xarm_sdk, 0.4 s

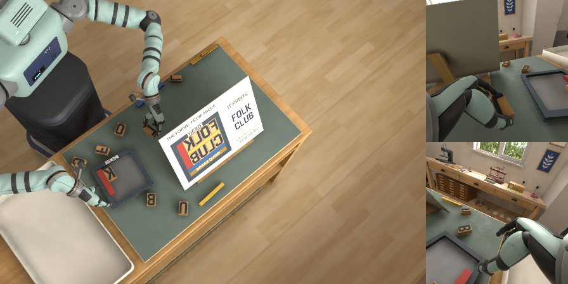R 578 -282 153, 16 42 -89, 94 -34 0, 42, tips 13 2 105, 13 76 105, 5 36 62. L 557 40 97, -5 -58 -81, -100 9 0, 31, tips 12 -9 105, 13 -67 105, 6 -37 55. Base. Camera 1037 -435 1814, -14 31 -94, 84 54 6
right.set_servo_cartesian([578.5, -281.6, 153.3, 179.7, -26.6, 70.0])
right.set_gripper_position(442)
right.move_thumb(12.8, 1.7, 104.7)
right.move_index(12.5, 76.4, 105.4)
right.move_middle(5.3, 36.2, 62.2)
left.set_servo_cartesian([557.5, 39.8, 96.7, 179.7, -35.6, -94.9])
left.set_gripper_position(322)
left.move_thumb(12.5, -8.9, 104.6)
left.move_index(13.2, -66.6, 105.4)
left.move_middle(5.6, -37.4, 55.1)
base.move(0.0, 0.0, 0.0)

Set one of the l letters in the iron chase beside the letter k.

right.set_servo_cartesian([578.4, -281.9, 153.2, 179.7, -26.7, 70.0])
right.set_gripper_position(437)
right.move_thumb(12.7, 1.8, 104.7)
right.move_index(12.2, 76.5, 105.3)
right.move_middle(5.3, 36.2, 62.3)
left.set_servo_cartesian([541.5, -64.3, 84.0, 179.7, -35.6, -105.4])
left.set_gripper_position(167)
left.move_thumb(13.5, -20.0, 103.6)
left.move_index(13.2, -56.6, 104.4)
left.move_middle(5.6, -37.3, 53.9)
base.move(0.0, -0.1, 0.0)
